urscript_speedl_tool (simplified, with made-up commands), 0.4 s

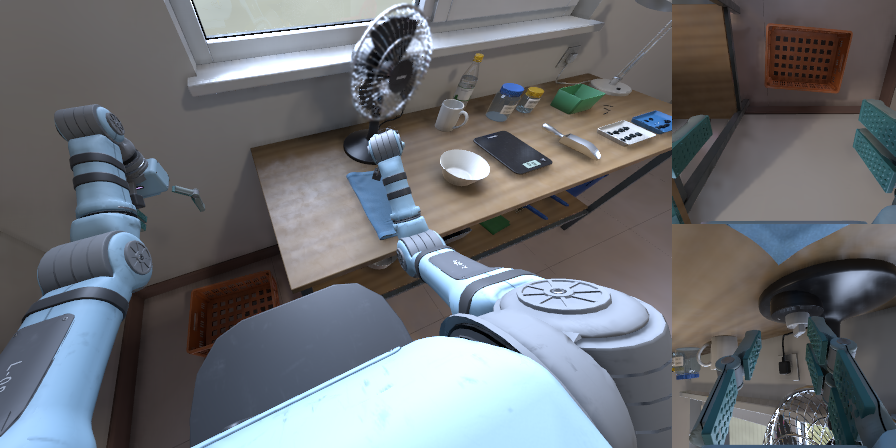R 162 426 609, 23 56 79, -94 -9 34, 42. L -396 431 341, 0 100 0, -93 0 -37, 120. Camera 512, 0 80 59, 100 0 0

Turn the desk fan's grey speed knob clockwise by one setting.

right: speedl(in_tool([0.005, -0.076, -0.089, -0.16, 0.28, -0.39]), a=5)
right: rq_move(166)
left: speedl(in_tool([0.000, 0.000, 0.000, 0.00, 0.00, 0.00]), a=5)
left: rq_move(0)
